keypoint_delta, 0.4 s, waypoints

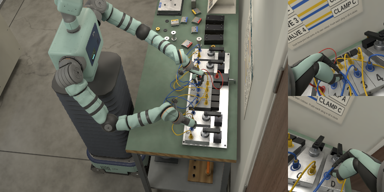R 47 1515 896, 15 95 28, 89 0 -46, 0, tips 13 30 104, 14 47 104, 5 37 57. L 108 1515 1156, 0 95 -31, -100 -1 -1, 1, tips 13 -28 105, 14 -46 105, 6 -37 56. Base. Camera 1615, -11 80 59, 99 13 0

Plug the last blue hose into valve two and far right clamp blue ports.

R484439489481500507516500491t499487500i499514501m500500504 L492440544483500499519500499t500511500i499485500m500500502 B500500500
